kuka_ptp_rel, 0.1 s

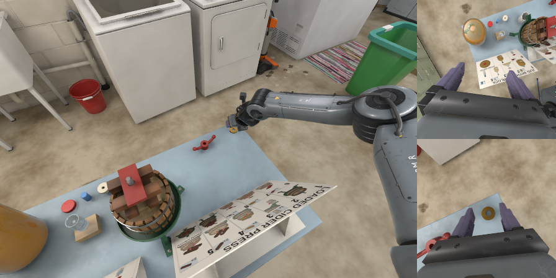R joints 95 46 -124 76 -38 -14 -45, 679 -419 55, 54 -15 -83, -26 -97 0, 56. L joints 168 6 134 78 78 73 4, 434 442 563, 18 -11 -98, -48 -88 1, 94. Torso joints 641. Base. Head -29 53. Camera 225 -35 706, 53 -29 -80, -48 -88 0

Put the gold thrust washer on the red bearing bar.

R: PTP_REL {A1 -1.85, A2 -0.49, A3 0.87, A4 -1.50, A5 0.89, A6 -0.08, A7 -0.82}
L: PTP_REL {A1 -0.02, A2 -0.04, A3 -0.05, A4 0.04, A5 0.01, A6 -0.06, A7 -0.03}
